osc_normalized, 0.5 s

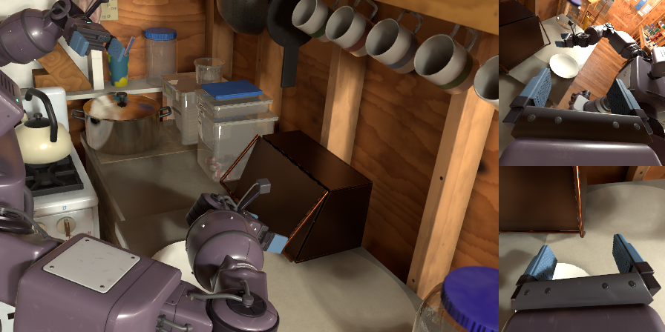R 641 -113 129, 84 15 -53, 18 -98 1, 94. L 409 337 431, 26 -92 -29, -90 -35 28, 94. Camera 139 -961 778, 42 79 -44, 89 -44 6

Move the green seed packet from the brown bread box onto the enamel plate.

[0.196, 0.088, -0.272, -0.010, 0.054, -0.228, -0.15, 0.000, -0.001, 0.000, 0.000, 0.000, -0.001, -1.00]
